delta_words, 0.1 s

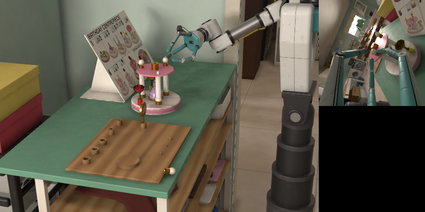R 27 633 1942, -60 13 -79, 11 99 9, 33, tips 0 -22 199, 21 15 200, -19 10 199. Camera 813, -1 40 92, 100 2 0

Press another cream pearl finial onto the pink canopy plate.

R right 20 up 32 near 30 tipaway 6 ccw 1 tipright 1 close 20t500510497i486489495m513493496
